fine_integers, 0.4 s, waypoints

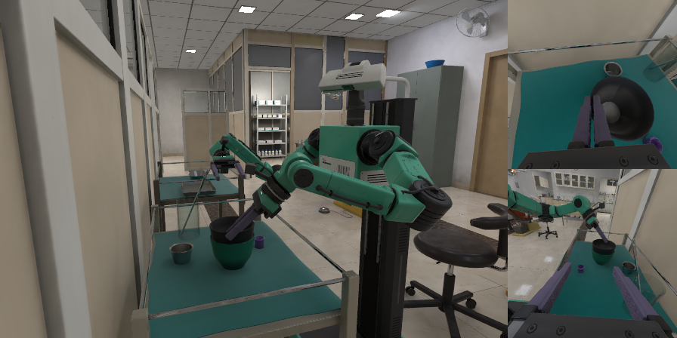R 496 -87 966, -1 95 -30, 100 1 0, 80. L 566 239 889, 66 -26 -71, -20 -97 17, 4. Camera 703 896 1164, -28 -94 -17, -96 29 -1
49610,-8721,96614,-14247,-14350,-10445,8000,56642,23862,88927,27043,-1827,10642,387

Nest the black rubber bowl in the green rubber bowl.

49593,-8711,96619,-14243,-14354,-10455,8000,56339,23844,88202,27239,-1173,10691,2
